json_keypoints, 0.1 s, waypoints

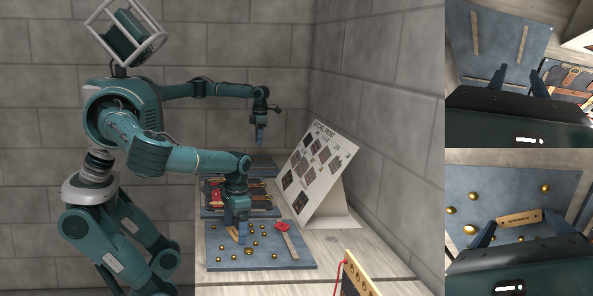R 393 -311 12, -1 0 -100, -27 96 1, 103. L 548 279 129, 0 -1 -100, 0 -100 1, 48. Base. Camera 289 -1296 539, 6 96 -27, 100 -6 2
{"right": {"points": [393.4, -311.1, 132.4, 409.6, -369.7, 12.0, 375.8, -251.5, 12.7]}, "left": {"points": [548.4, 280.0, 248.7, 548.3, 245.2, 128.9, 548.5, 313.4, 128.5]}, "base": [0.0, 0.0, 0.000]}

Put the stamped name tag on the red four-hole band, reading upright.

{"right": {"points": [393.6, -311.3, 132.2, 406.9, -359.5, 11.8, 378.8, -261.5, 12.7]}, "left": {"points": [548.3, 279.2, 248.0, 547.7, 244.4, 128.2, 547.8, 312.7, 127.8]}, "base": [0.1, 0.0, 0.000]}
